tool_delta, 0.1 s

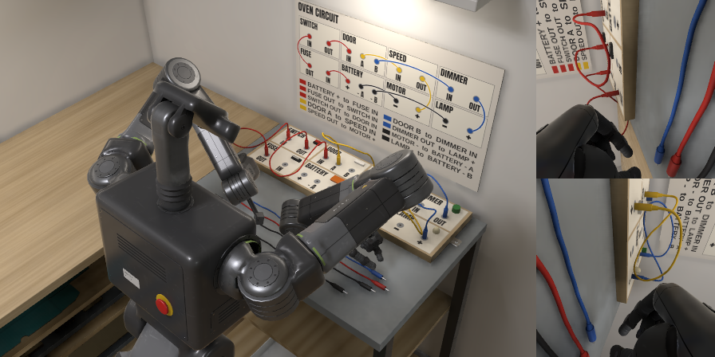R 198 1136 1012, 61 58 -54, 68 -3 73, 4, tips 16 33 125, 16 61 126, 6 44 74, -10 40 66, -21 39 59. L -152 1137 1331, -59 58 57, -69 2 -73, 4, tips 15 -32 124, 16 -60 125, 7 -43 74, -10 -40 66, -22 -39 60. Base. Camera 1186, -3 65 76, 100 5 0

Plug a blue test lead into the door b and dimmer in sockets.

R504501504501500500499t500500500i500500500m500500500r500500500l500500500 L503500503500500500499t500500500i500501500m500500500r500500500l500500499 B500500500
